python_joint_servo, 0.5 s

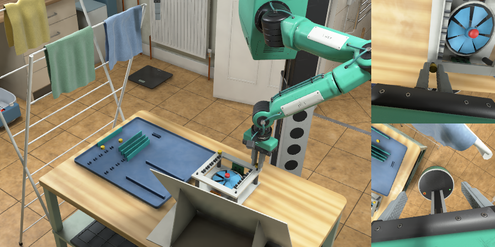R joints 108 25 -86 105 -72 97 -99, 500 -39 1297, 0 0 -100, 0 -100 0, 110. L joints 75 124 -117 132 67 -56 59, 167 544 960, 0 0 -100, 72 -69 0, 15. Torso joints 781. Base. Camera 503 1781 2018, -5 -82 -58, -100 6 1
right.servo_j([1.877, 0.434, -1.494, 1.824, -1.248, 1.696, -1.720])
right.gripper.move(0.110)
left.servo_j([1.316, 2.162, -2.048, 2.302, 1.172, -0.969, 1.035])
left.gripper.move(0.015)
torso.move(0.781)
base.move(0.000, 0.000, 0.000)

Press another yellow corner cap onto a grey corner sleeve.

left.servo_j([1.317, 2.145, -2.083, 2.290, 1.146, -0.942, 1.052])
left.gripper.move(0.008)
